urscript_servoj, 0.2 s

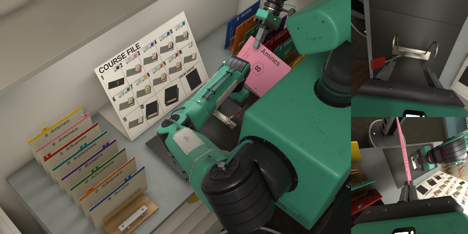R joints 80 76 -107 89 134 -70 0, 485 -439 1049, -15 66 -74, 15 75 64, 2. L joints 50 -18 -89 60 50 -83 -11, 439 -253 889, 0 0 -100, 100 -2 0, 83. Torso joints 836. Base. Camera -86 574 2086, 42 -43 -79, -72 -70 0
servoj([1.4018, 1.3182, -1.8658, 1.5462, 2.3326, -1.2208, 0.0045]) # right
rq_move(250) # right
servoj([0.8707, -0.3148, -1.5463, 1.0488, 0.8652, -1.4538, -0.1942]) # left
rq_move(62) # left
set_torso([0.836])
set_base([0.000, 0.000, 0.0000])

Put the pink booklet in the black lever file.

servoj([1.4026, 1.3182, -1.8656, 1.5474, 2.3329, -1.2216, 0.0062]) # right
rq_move(255) # right
servoj([0.8691, -0.2796, -1.5451, 1.0977, 0.8631, -1.4641, -0.1834]) # left
rq_move(73) # left
